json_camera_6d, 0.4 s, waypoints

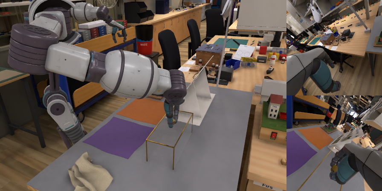R 125 111 958, 3 90 44, 29 -43 86, 16, tips 21 37 153, 34 73 154, 9 75 154. L -194 -459 1830, 3 90 44, -90 22 -38, 35, tips 21 -20 153, 21 -96 155, 9 -54 93. Base. Camera 1506, -3 -90 -44
{"right": {"position": [0.125, 0.111, 0.958], "rotation": [-0.957, -0.103, 0.272, 0.290, -0.428, 0.856], "gripper": 0.016, "thumb": [0.021, 0.037, 0.153], "index": [0.034, 0.073, 0.154], "middle": [0.009, 0.075, 0.154]}, "left": {"position": [-0.194, -0.459, 1.830], "rotation": [0.437, 0.382, -0.814, -0.899, 0.217, -0.381], "gripper": 0.035, "thumb": [0.021, -0.020, 0.153], "index": [0.021, -0.096, 0.155], "middle": [0.009, -0.054, 0.093]}, "base": [0.000, 0.000, 0.000]}

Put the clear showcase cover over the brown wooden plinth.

{"right": {"position": [0.124, 0.103, 0.955], "rotation": [-0.957, -0.103, 0.273, 0.290, -0.427, 0.856], "gripper": 0.001, "thumb": [0.024, 0.057, 0.147], "index": [0.032, 0.064, 0.151], "middle": [0.008, 0.066, 0.150]}, "left": {"position": [-0.194, -0.459, 1.830], "rotation": [0.437, 0.382, -0.814, -0.899, 0.217, -0.381], "gripper": 0.035, "thumb": [0.021, -0.020, 0.153], "index": [0.022, -0.096, 0.155], "middle": [0.009, -0.055, 0.092]}, "base": [0.000, 0.000, 0.000]}
